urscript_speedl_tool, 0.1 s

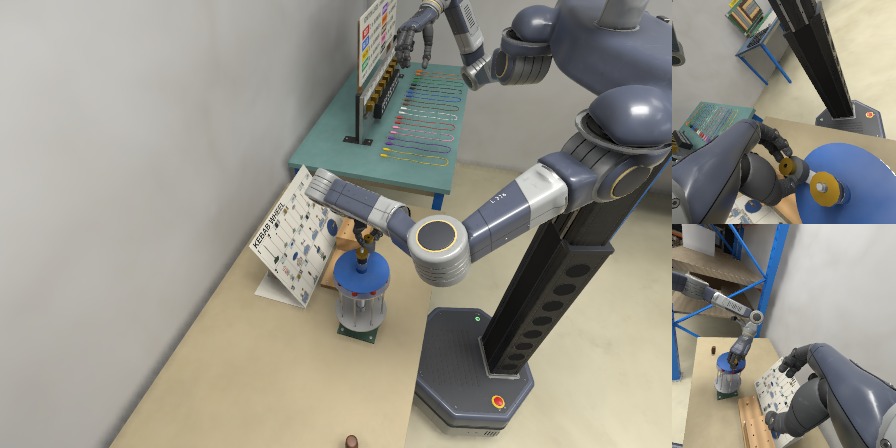R 201 381 993, -3 91 -42, -82 -26 -50, 56, tips 15 11 124, 24 82 125, 7 82 126, -10 40 66, -21 39 60. L 61 697 646, 0 100 -1, -85 -1 -52, 26, tips 15 -27 124, 24 -67 126, 6 -67 125, -10 -43 56, -22 -42 51. Base. Camera 1753, -3 71 71, 100 4 0

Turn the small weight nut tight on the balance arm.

speedl(in_tool([0.003, 0.001, 0.000, 0.00, 0.00, 0.00]), a=5) # right
rq_move(106) # right
set_thumb([0.000, 0.000, 0.000]) # right
set_index([0.000, 0.000, 0.000]) # right
set_middle([0.000, 0.000, 0.000]) # right
set_ring([0.000, 0.000, 0.000]) # right
set_little([0.000, 0.000, 0.000]) # right
speedl(in_tool([0.002, 0.004, -0.001, 0.00, 0.00, -2.17]), a=5) # left
rq_move(173) # left
set_thumb([0.000, 0.000, 0.000]) # left
set_index([0.000, 0.000, 0.000]) # left
set_middle([0.000, 0.000, 0.000]) # left
set_ring([0.000, 0.000, 0.000]) # left
set_little([0.005, 0.010, 0.022]) # left
set_base([0.000, 0.000, 0.00])
